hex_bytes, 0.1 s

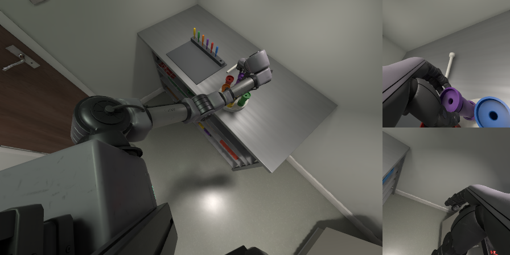R 444 388 -297, 0 100 0, 93 0 36, 96, tips 15 -12 123, 26 105 124, 5 106 125, -16 106 122, -40 102 103. L 301 608 564, -6 100 2, -17 1 -99, 41, tips 15 -17 125, 23 -73 125, 5 -72 125, -12 -42 56, -28 -40 51. Base. Head 69 69. Camera 1613, 0 93 36, 100 0 0

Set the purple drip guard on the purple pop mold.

8008008008008008000008008008008008008008008008008008008008008008007FE7FB81B80B8097FABB980080080080080E7F380080E7FF800800800800800800800800800800800
